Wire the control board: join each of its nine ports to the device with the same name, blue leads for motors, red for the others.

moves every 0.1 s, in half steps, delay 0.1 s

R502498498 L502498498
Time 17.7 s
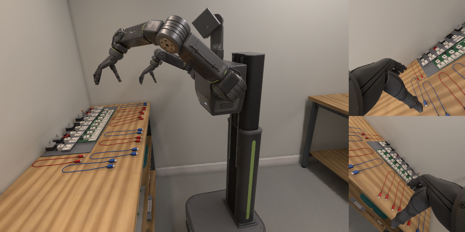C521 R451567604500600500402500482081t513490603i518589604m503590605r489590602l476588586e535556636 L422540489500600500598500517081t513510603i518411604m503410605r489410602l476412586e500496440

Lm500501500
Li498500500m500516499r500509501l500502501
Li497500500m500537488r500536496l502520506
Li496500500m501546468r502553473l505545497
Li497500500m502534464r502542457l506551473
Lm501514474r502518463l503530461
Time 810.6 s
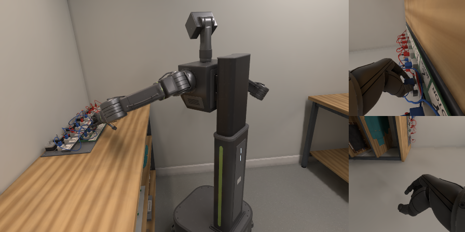C521 R564596668495568573401488505017t513519604i513560605m505536562r492534555l482533550e633589582 L366618548417555501515523404004t510471604i513448606m505462553r491464547l481465543e430567462

L498514502488508498500
L496514501488506498500
L496514497488504498500
L497512495
hold
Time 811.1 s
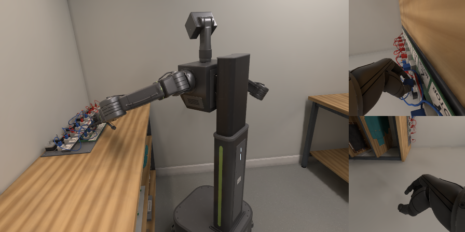C521 R564596668495568573401488505017t513519604i513560605m505536562r492534555l482533550e633589582 L366618549417556500510516402003t506470603i513448606m505462553r491464547l481465543e429566463

hold
L497512495498500498500t513469484
hold
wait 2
Lt516470484i507535480
Lt518470484
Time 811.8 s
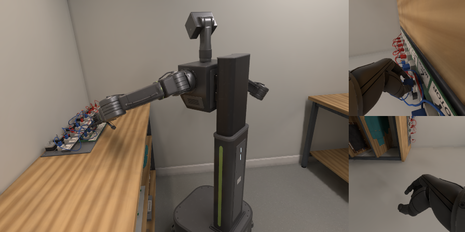C521 R564596668495568573401488505017t513519604i513560605m505536562r492534555l482533550e633589582 L366618549417556499510514401003t506470603i513448606m505462553r491464547l481465543e429565463

L497512493
hold
hold
hold
hold
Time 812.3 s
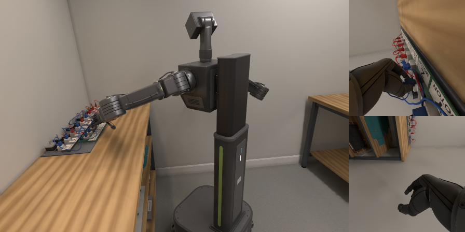C521 R564596668495568573401488505017t513519604i513560605m505536562r492534555l482533550e633589582 L366618548417556499510514401004t511471604i513448606m505462553r491464547l481465543e429565463

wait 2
L496516497500500498500
L494518497
L494520497502500498500
L494522497
L494524497502498498500
L494524497502498498500
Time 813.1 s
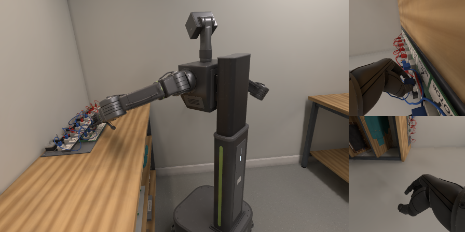C521 R564596668495568573401488505017t513519604i513560605m505536562r492534555l482533550e633589582 L366618548417555500510515402004t511471604i513448606m505462553r491464547l481465543e429566462

L494524497
hold
L494524499501500496500
hold
hold
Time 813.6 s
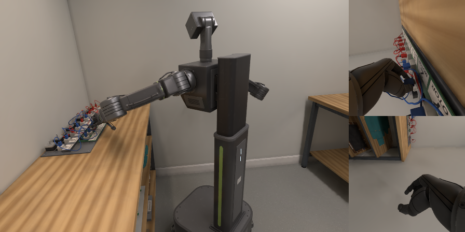C521 R564596668495568573401488505017t513519604i513560605m505536562r492534555l482533550e633589582 L365619548417555500511516402004t511471604i513448606m505462553r491464547l481465543e430566462

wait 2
L496512499
L496508499
L498504500
L498500500
L498496500
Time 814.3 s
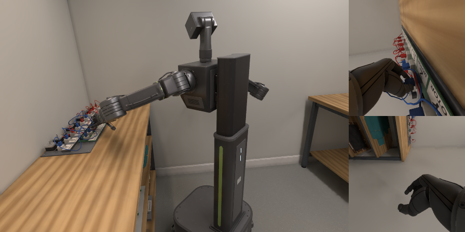C521 R564596668495568573401488505017t513519604i513560605m505536562r492534555l482533550e633589582 L365619548417556500510516402004t512472604i513448606m505462553r491464547l481465543e430566462

L498492500
hold
hold
hold
hold
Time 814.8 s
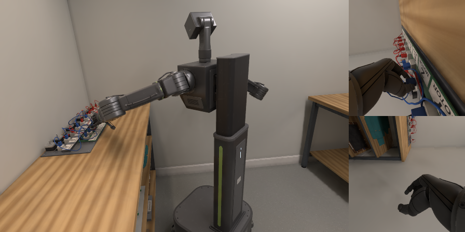C521 R563596668495568573401488505017t513519604i513560605m505536562r492534555l482533550e633589582 L365618548418557500510516402005t515472604i514449606m505462553r491464547l481465543e429565462

Lt504482493i502519492
Lt499500500i499500500
Lt500501500i500499500
L500496498t501501500i500498500
Lt501501500i501498500
Lt500502500i500498500
Lt499507499i500493499m500501503r500500501l501501502
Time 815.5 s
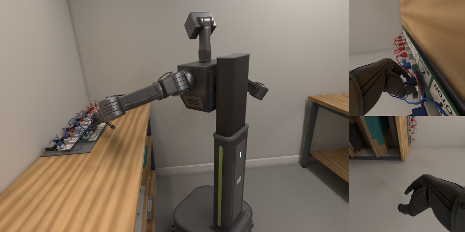C521 R563596668495568573401488505017t513519604i513560605m505536562r492534555l482533550e633589582 L365617548418557500511516402010t515476605i514445606m505462553r491464547l481465543e429565462

Lt498512500i499489500m500500505r500502505l500501502
Lt499512500i499488500m500500505r500501504l500502505
Lt499508501m500500505
Lt499503500m500501504r500500502l500500503
Lm500501503l501500501
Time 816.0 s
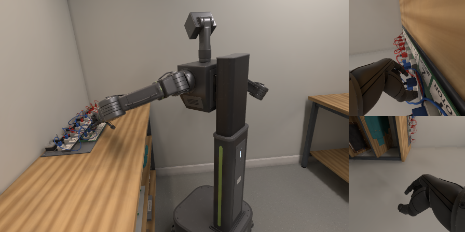C521 R563596668495568573401488505017t513519604i513560605m505536562r492534555l482533550e633589582 L365617548418557500511516402029t513489605i513432606m505463560r491465552l481467548e429565462

Lr500500502l501500501
Lm500500501r500500502l501500501
L514490498l500500501
L536476500l500500501
L557456499r500501501e504474478
L567440499
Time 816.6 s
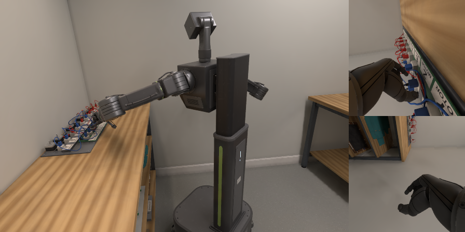C521 R563596668495568573401488505017t513519604i513560605m505536562r492534555l482533550e633589582 L369615548418557500511516402029t513489604i513432606m505463562r492466555l482467550e430564460

L573424498
L579408499
L585404500
L591414501
L589434503
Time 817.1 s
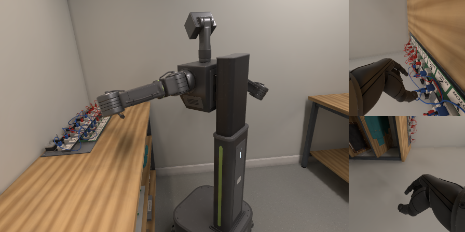C521 R563596668495568573401488505017t513519604i513560605m505536562r492534555l482533550e633589582 L385598549417556500511516402029t513489604i513432606m505463562r492467555l482467550e432557454

L579454503
L560472502
L538484500
hold
L508496499
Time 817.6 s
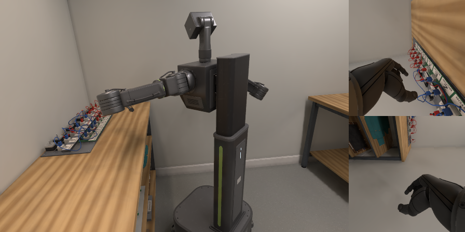C521 R563596668495568573401488505017t513519604i513560605m505536562r492534555l482533550e633589582 L396592549417557500511516402029t513489604i513432606m505463562r492467555l482467550e432556452

hold
hold
hold
hold
hold
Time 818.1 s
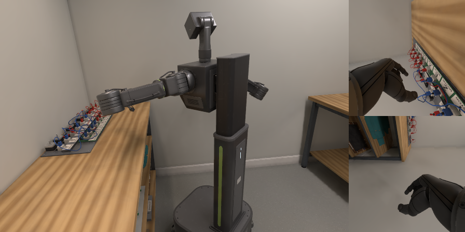C521 R563596668495568573401488505017t513519604i513560605m505536562r492534555l482533550e633589582 L396592549418557500511516402029t513489604i513432606m505463562r492467555l482467550e432556452

hold
hold
hold
hold
hold
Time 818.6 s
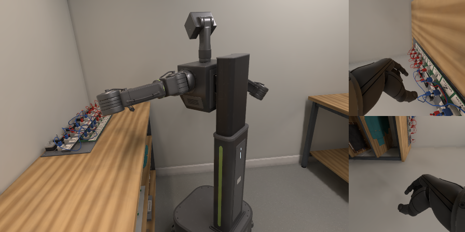C521 R563596668495568573401488505017t513519604i513560605m505536562r492534555l482533550e633589582 L396592549418557500511516402029t513489604i513432606m505463562r492467555l482467550e432556452

done
